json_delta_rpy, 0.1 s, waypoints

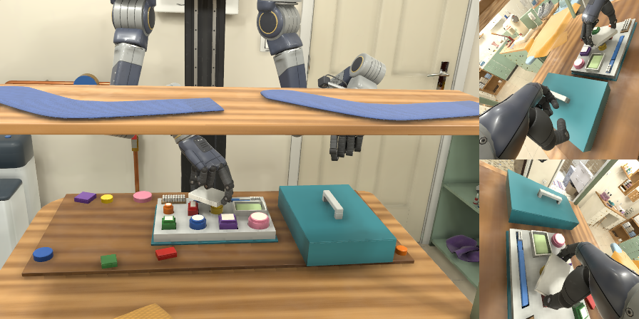R 493 -8 84, 0 0 -100, 64 76 0, 78, tips 15 0 124, 24 93 126, 7 93 125, -11 43 56, -22 41 51. L 455 310 151, 0 0 -100, -82 58 0, 11, tips 18 -28 107, 17 -66 108, 6 -44 74, -10 -40 66, -21 -39 60. Base. Camera 1468 -67 541, -93 12 -35, 11 99 4

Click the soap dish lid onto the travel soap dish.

{"right": {"position": {"x": -0.1, "y": 42.9, "z": -0.8}, "rotation": {"roll": 0.2, "pitch": 0.1, "yaw": 17.6}, "grip": 0.66, "thumb": {"thumb_x": 1.0, "thumb_y": 18.6, "thumb_z": 0.5}, "index": {"index_x": -0.5, "index_y": -9.8, "index_z": 0.8}, "middle": {"middle_x": -0.2, "middle_y": -9.9, "middle_z": -0.7}, "ring": {"ring_x": -0.2, "ring_y": -0.3, "ring_z": -0.1}, "little": {"little_x": 0.6, "little_y": -0.5, "little_z": 0.9}}, "left": {"position": {"x": -0.2, "y": 0.4, "z": 0.3}, "rotation": {"roll": -0.3, "pitch": 0.2, "yaw": 0.2}, "thumb": {"thumb_x": 0.0, "thumb_y": 0.1, "thumb_z": 0.0}, "index": {"index_x": -0.1, "index_y": 0.4, "index_z": -0.2}, "middle": {"middle_x": 0.0, "middle_y": -0.2, "middle_z": -0.1}, "ring": {"ring_x": -0.1, "ring_y": -0.1, "ring_z": -0.8}, "little": {"little_x": 0.3, "little_y": 0.1, "little_z": -0.1}}, "base": {"forward": -0.3, "left": -0.3, "turn_left": 0.0}}
